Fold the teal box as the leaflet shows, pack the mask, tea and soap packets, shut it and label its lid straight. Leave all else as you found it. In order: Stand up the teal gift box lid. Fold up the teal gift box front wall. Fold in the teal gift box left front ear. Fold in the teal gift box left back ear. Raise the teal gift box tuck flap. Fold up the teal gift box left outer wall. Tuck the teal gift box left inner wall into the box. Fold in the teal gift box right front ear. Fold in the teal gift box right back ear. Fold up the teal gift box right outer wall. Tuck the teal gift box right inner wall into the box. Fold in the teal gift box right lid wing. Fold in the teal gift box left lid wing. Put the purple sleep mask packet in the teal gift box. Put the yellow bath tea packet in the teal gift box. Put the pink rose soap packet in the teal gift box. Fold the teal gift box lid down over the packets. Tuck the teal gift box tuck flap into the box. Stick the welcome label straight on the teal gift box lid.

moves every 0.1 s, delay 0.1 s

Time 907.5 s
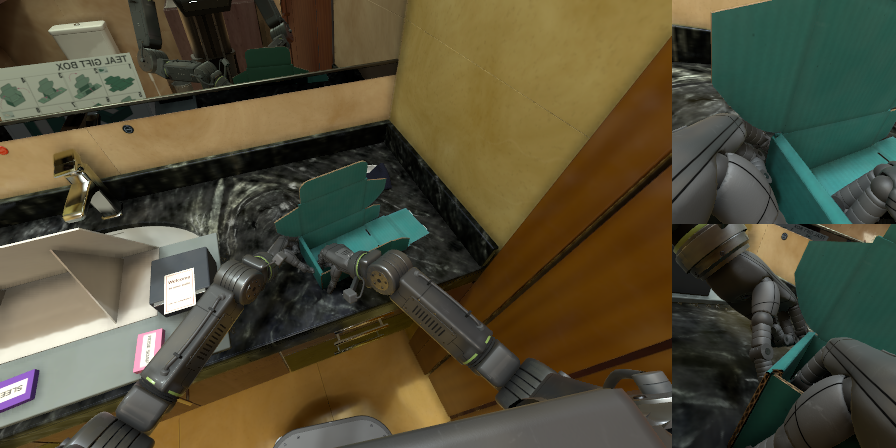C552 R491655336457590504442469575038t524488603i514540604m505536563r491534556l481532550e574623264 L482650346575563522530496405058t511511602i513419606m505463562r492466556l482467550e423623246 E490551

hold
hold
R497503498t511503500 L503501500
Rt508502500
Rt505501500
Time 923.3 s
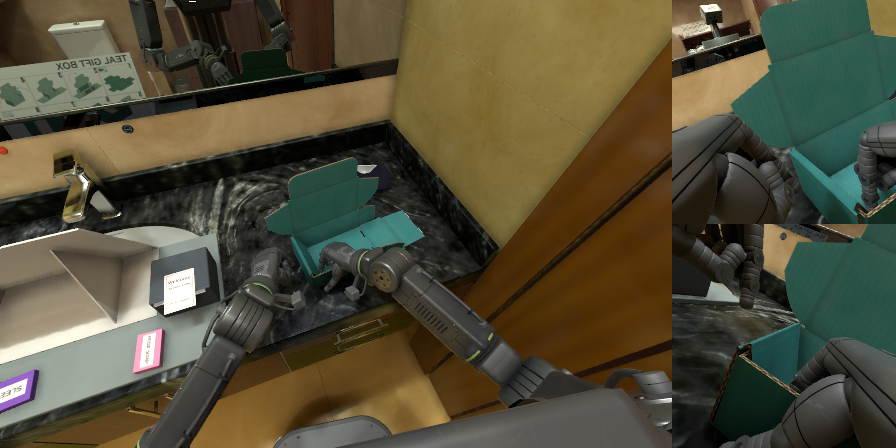C552 R492654337457590504442469575030t532496603i514540605m505536563r491534556l481532550e575622264 L475638331533583545528536411000t518463567i515460604m505463563r492466556l481467550e428627227 E490551

L504502504503505505500
hold
Rt499501501
Rt499502501 L500499499
Rt500501500 L501500500
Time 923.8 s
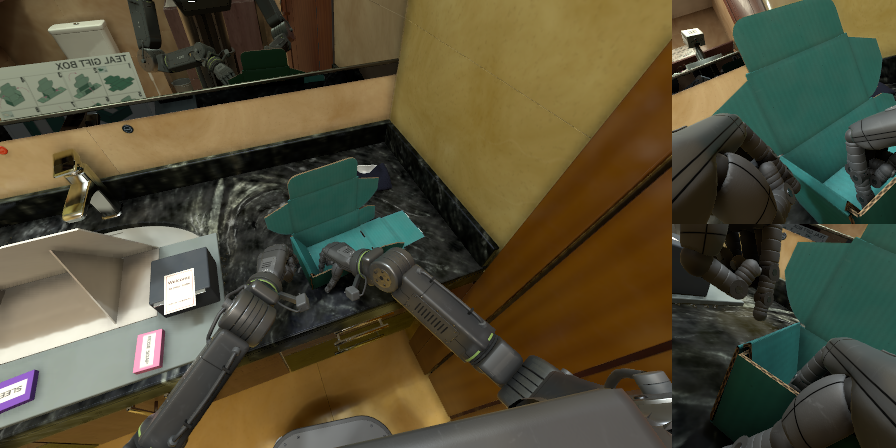C552 R492654337457590504442469575032t532493603i514540605m505536563r491534556l481532550e575622264 L477639333530584545517542411000t518463567i515460604m505463563r492466556l481467550e426626230 E490551

L503501502501501501500
Rt501500499 L506503504501502502500
L509504505501503503500
Rt500499500 L509504505501503503500
L506503503
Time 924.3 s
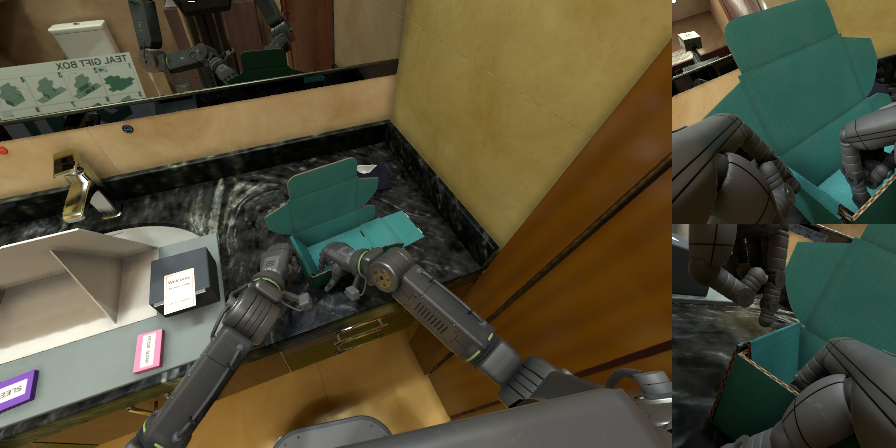C552 R492654337457590504442469575031t532495603i514540605m505536563r491534556l481532550e575622264 L478640335529584546515543411000t518463567i515460604m505463563r492466556l481467550e427626232 E490551

L503502501i499497501
L501502500500501501500
L501502500
hold
hold
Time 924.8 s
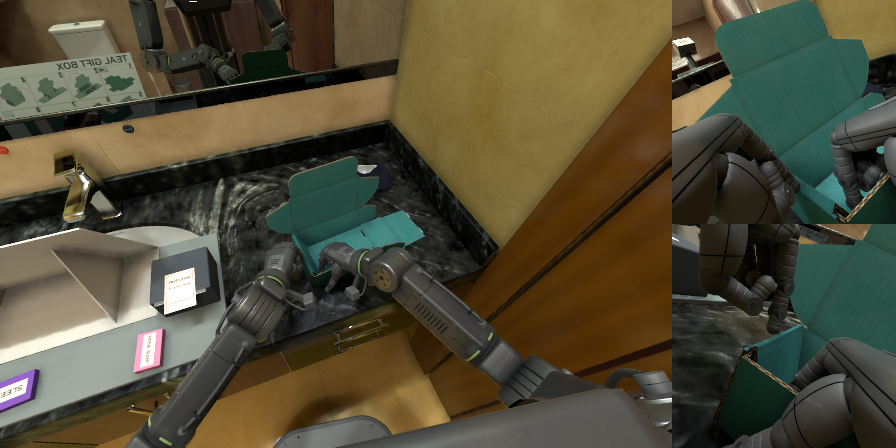C552 R492654337457590504442469575032t532494603i514540605m505536563r491534556l481532550e576622264 L480641336528584546512544411000t518463567i514460604m505463563r492466556l481467550e427626234 E490551

R498499499
R496500497 L501502500
R494500496
R493500495
R492500496
